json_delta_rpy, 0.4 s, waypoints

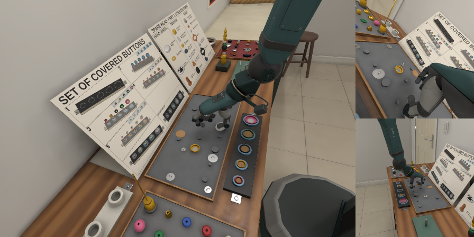R 483 304 44, 6 3 -100, 82 57 6, 22, tips 17 21 107, 17 72 108, 6 44 74. Camera 253 643 474, 55 -49 -68, -74 -67 -12

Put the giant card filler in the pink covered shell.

{"arm": {"position": {"x": 53.6, "y": 34.8, "z": 1.1}, "rotation": {"roll": -8.4, "pitch": -5.2, "yaw": 12.4}, "thumb": {"thumb_x": -0.1, "thumb_y": -0.4, "thumb_z": 0.0}, "index": {"index_x": 0.0, "index_y": 0.1, "index_z": 0.0}, "middle": {"middle_x": 0.0, "middle_y": 0.1, "middle_z": -0.3}}}
